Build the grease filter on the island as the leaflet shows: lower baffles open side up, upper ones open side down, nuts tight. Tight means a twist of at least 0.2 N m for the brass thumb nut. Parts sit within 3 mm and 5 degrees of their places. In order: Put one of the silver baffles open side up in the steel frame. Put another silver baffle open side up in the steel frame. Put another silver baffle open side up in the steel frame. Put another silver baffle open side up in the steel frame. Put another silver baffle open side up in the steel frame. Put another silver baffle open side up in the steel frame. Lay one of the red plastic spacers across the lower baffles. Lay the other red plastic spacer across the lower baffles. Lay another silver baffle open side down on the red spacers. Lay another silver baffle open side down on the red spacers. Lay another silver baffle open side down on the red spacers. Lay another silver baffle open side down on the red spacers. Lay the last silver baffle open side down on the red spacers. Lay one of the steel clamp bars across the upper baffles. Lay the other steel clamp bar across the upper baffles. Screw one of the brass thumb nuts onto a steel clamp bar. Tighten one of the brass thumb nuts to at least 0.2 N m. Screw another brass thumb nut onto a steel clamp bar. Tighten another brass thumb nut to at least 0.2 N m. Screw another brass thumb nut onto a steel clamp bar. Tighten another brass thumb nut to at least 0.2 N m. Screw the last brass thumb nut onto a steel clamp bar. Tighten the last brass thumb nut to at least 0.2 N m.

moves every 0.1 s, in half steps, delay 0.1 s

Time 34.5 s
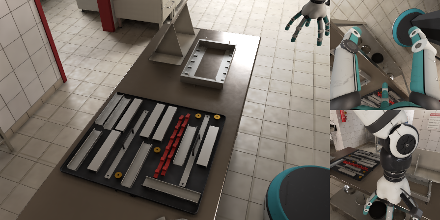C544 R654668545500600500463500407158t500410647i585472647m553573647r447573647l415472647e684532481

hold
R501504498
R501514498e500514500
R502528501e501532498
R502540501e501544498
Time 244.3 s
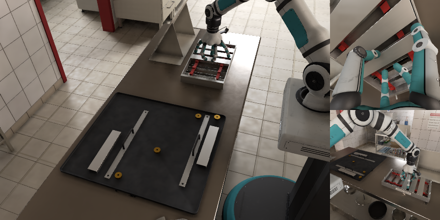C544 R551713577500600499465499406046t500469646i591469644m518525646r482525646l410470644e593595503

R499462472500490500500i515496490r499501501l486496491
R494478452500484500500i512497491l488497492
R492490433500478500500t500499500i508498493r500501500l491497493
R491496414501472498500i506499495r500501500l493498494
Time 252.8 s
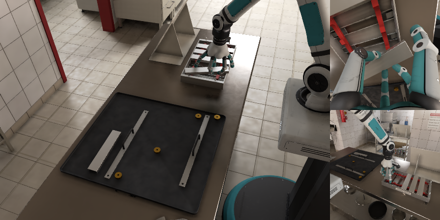C544 R552706538495600502495502400040t500471646i589471645m516522645r484522646l411471645e599572477

R517502588502534501500
R515510575502530501500
R512516558502524501500
R509514539502516501500
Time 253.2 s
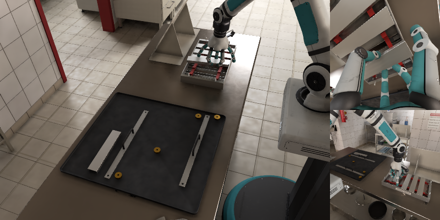C544 R555708557496600503470502405040t500471646i589471645m516522645r484522646l411471645e598579489

R506506523502508501500
hold
hold
hold
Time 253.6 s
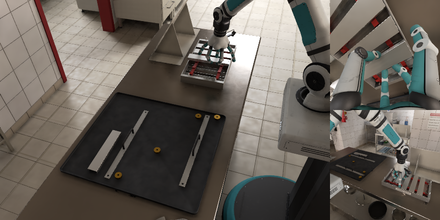C544 R556710560496600504466502406040t500471646i589471645m516522645r484522646l411471645e598581491

R501498498
hold
R500498496
hold
hold
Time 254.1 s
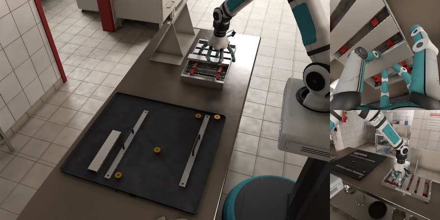C544 R555710560496600504466503406040t500471646i589471645m516522645r484522646l411471645e598581490

hold
R501512498501502507500
R502526496501502512500m501493498
R504526497500502509500
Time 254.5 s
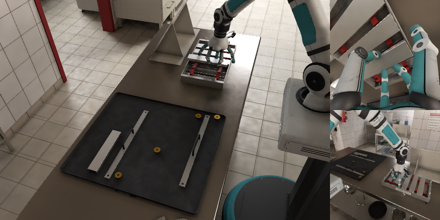C544 R555713560491600504465501406040t500471646i589471645m516522645r484522646l411471645e598581492

R504518497
R505514496
R507512495
R506512497499500497500
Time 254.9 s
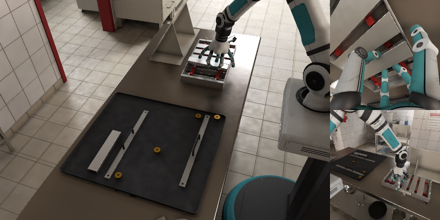C544 R556716559490599504465501406040t500471646i589471645m516522645r484522646l411471645e598583493

R503510499498500495500
R500508500497500492500
R498504499
R498502499499500497500
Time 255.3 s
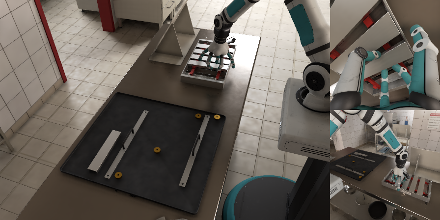C544 R556718560494600503465501406040t500471646i589471645m515522645r483522646l411471645e596585494

Rt500513494m503493499
hold
hold
Rt500506497m501497499r500495498
R501498498t500499500m499500500r500499500
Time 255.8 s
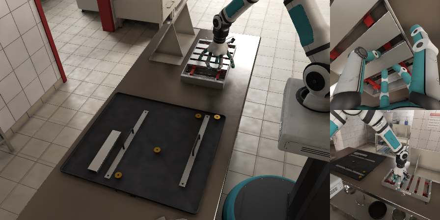C544 R555718560495600503465501406040t500471646i589471645m516522645r483522646l411471645e596585495

R501490498m500501500r500501500
R504480497m501501500r499501500
R504464497t500500499m501501500r499501500
R500452496
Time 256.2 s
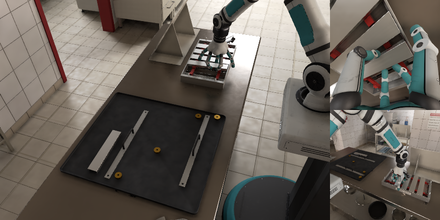C544 R556716559495600502465501406043t500469646i589471645m516523645r483523646l411471645e597583493

R488454489501504498500t500499500i507498497m502502500r498502500l493498497
R475464478499510497500t500499501i515495491m502502501r498503501l485495492
R459480465498516499500t500499501i516495491m502503501l484495491
R445492451500522500500t500499501i514496490m502502501l488496492
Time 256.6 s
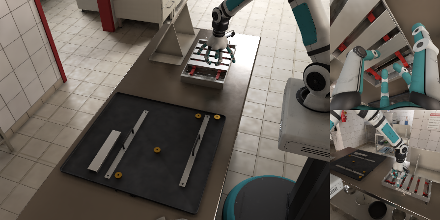C544 R552707556496600503460501408046t500468646i598468641m518525646r481525646l401468640e596579488

R430498439500528500500i511497492r500502500l494498495
R422498432500530500500i505499496r500501500l496499496
R420498429498532499500i507498494l495499496
R418498428497532501500i504499496l495498495
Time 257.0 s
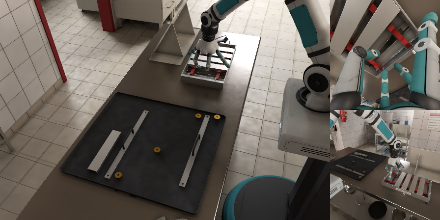C544 R539707545497600504445501417049t500467647i608465634m519526646r481526647l393465634e591579483

R417498430497532501500i503499497
R417498430500532500500l498499498
R417498430500532500500i504498496
R417498430497532501500
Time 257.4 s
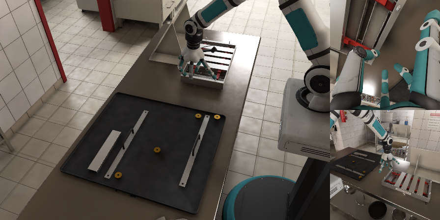C544 R518707528499600504424501435049t500467647i610464632m519526646r481526647l388463629e581581476

R417498430497532501500i502499497
R417498430497532501500
R419498431499534502500
R419498431499534502500i503499497
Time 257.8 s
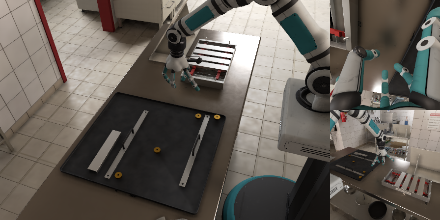C544 R500707513500600503411501455049t500467647i610464631m519526646r481526647l387463629e572585470

R419498431497532501500i504499496
R419498431497532501500i504499496
R419498431499532502500
R419498431499532502500
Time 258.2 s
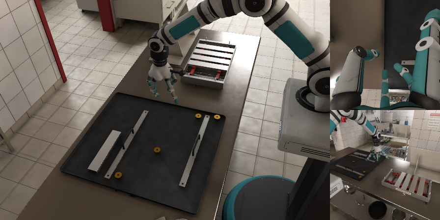C544 R484707499500600502403501476049t500467647i611464631m519526646r481526647l387463629e564590466

R419498431497532501500
R419500431497532501500
R419498431499532502500
R419498431499532502500
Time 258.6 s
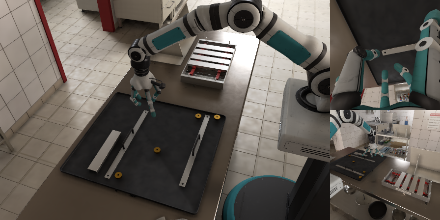C544 R464707482501600501400501503049t500467647i610464632m519526646r481526647l387463629e552603458

R420504433499532502500
R423512435499530502500
R434518445499526502500
R446522456498520504500
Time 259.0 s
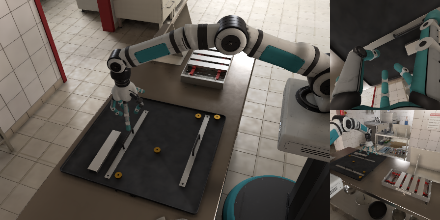C544 R446709467501600501403501526049t500467647i610464632m519526646r481526647l387463629e543623452

R464518470498514504500
R482510484499508502500
R493502492499504502500
hold
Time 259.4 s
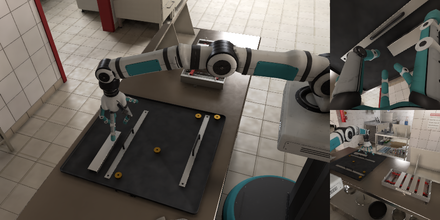C544 R439713461500600500406500535049t500467647i610464632m519526646r481526647l387463629e540636450

hold
hold
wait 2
R507496504
R509496505
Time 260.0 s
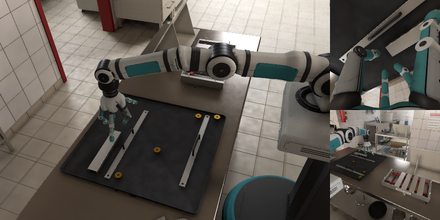C544 R439713461500600500406500535049t500467647i610464632m519526646r481526647l387463629e540635450

hold
hold
hold
B500503500
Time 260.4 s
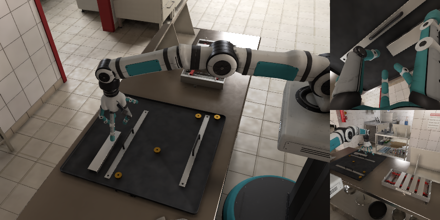C544 R439712462500600500406500535049t500467647i610464632m519526646r481526647l387463629e540634450

R504498500 B500514500
B501529499
B501542499
B501549499
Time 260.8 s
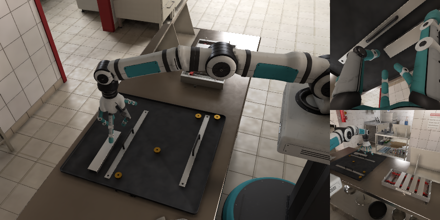C544 R437712455500600500406500535049t500467647i610464632m519526646r481526647l387463629e536634440

B501550499
B501544499
B501533500
B500518500
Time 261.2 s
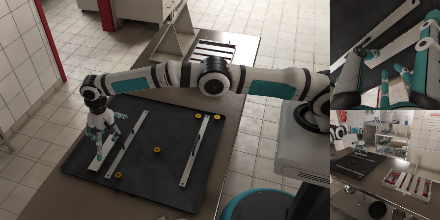C544 R429713435500600500407500536049t500467647i610464632m519526646r481526647l387463629e529634423

hold
hold
hold
hold
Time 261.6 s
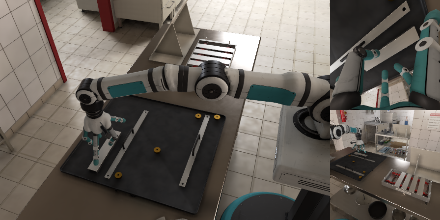C544 R428712434500600500407500536049t500467647i610464632m519526646r481526647l387463629e529634422

hold
hold
hold
R504500500
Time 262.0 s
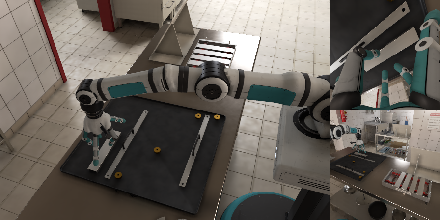C544 R428713433500600500407500536049t500467647i610464632m519526646r481526647l387463629e529634422

R504512500
R503524499
R503528499
R503528499
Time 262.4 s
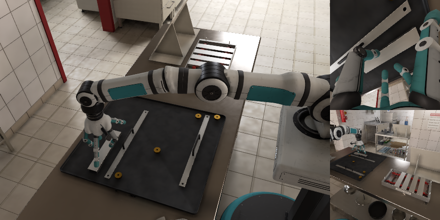C544 R428716433500600500407500536049t500467647i610464632m519526646r481526647l387463629e528637422

R503524499
R504522500
R504518500
R504514502
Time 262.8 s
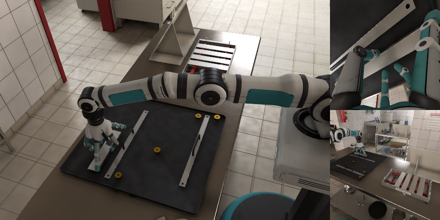C544 R428722433500600500407500536049t500467647i610464632m519526646r481526647l387463629e528641422

R504510502
R506508501
hold
R504498500
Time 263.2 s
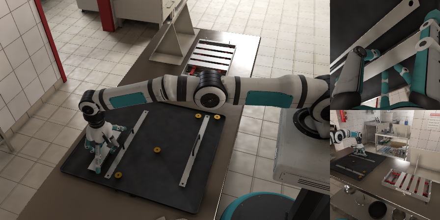C544 R428725433500600500407500536049t500467647i610464632m519526646r481526647l387463629e528642422

hold
Rt500504500i503499497m498498500r502497500
Rt500505500m497497500r503496500
Rt500505500m497496500r503496500
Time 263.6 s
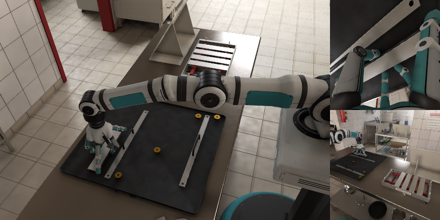C544 R428725433500600500407500536048t500468647i610464632m519526646r481526647l387463629e528643422

Rm498496500r501498500
Rt500503499i502499498m499498500r502498499
Rt500508496i500500499m497495497r504494497l503501503
Rt500513494i497501503m494492495r507490495l506502505
Rt500514494i494502505m494491495r507489495l506502505
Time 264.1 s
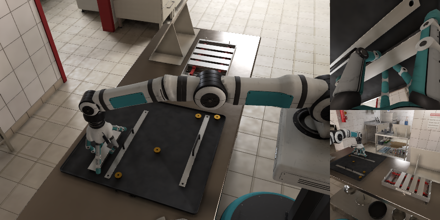C544 R428725433500600500407500536041t500472647i609464632m516524646r484524647l388464630e528643422

Ri494502505m495490496l506502505
Rt500513494i494502504r504490495l506502505
Ri495502504l506502505
Ri496501503m497491496r503489496l506502504
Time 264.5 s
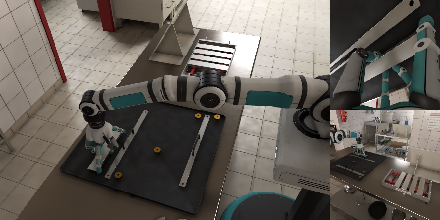C544 R428725433500600500407500536039t500472646i601467639m515523646r485523646l397466637e528643422

Ri495502503l506502504
R504492500i499500501
R504484500l505502503
R504470500i498501501m498490496
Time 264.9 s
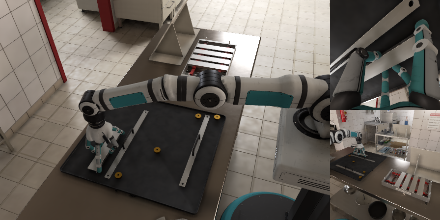C544 R428724433500600500407500536039t500472646i599468641m515523646r485523646l402468641e528642422

R506454501i499501501l504501502
R507440504l503501502
R511434508500502500500i499500501r502489496l503501502
R521440520500506500500i501499499
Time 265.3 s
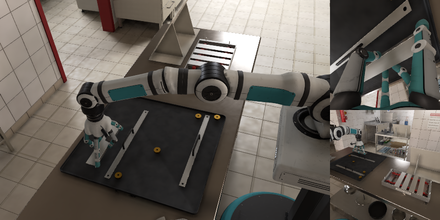C544 R428713434500600500407500536039t500472646i598468641m515523646r485523646l407470644e529633422

R533454531500512500500l501500500
R548470546498518499500
R562484559498522499500
R571494571500526500500m499490497r501488496l502501501
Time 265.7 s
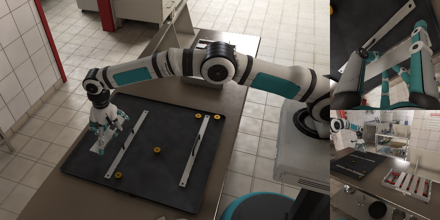C544 R437706443500600499412500547039t500472646i597468642m515523646r485523646l408469644e534615426

R576496576499528502500
R577496577497530501500
R577496577498530499500
R577498577500528500500
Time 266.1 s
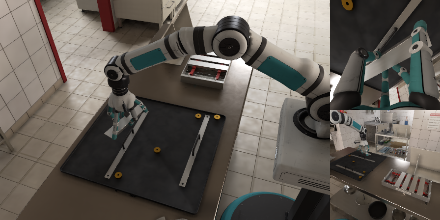C544 R453706459499600498424500565039t500472646i597468642m515522646r485523646l409470645e543601433

R576498576500528500500
R576498576500530500500
R577498577500530500500
R577496577500528500500
